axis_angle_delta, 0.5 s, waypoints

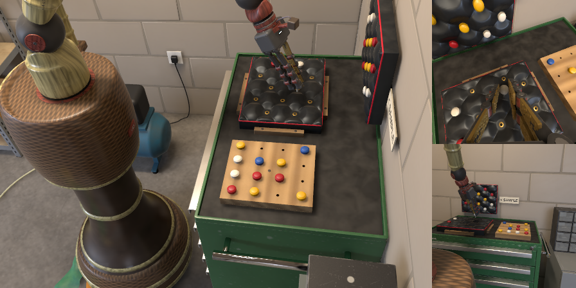R 733 67 81, 46 -18 -87, -34 -94 1, 22. Camera 770 -910 899, -20 64 -74, 98 18 -11

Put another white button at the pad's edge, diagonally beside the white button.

position: 3.8 9.3 -1.0; rotation: 0.05 -0.01 1.00 9.3; gripper: 0.0
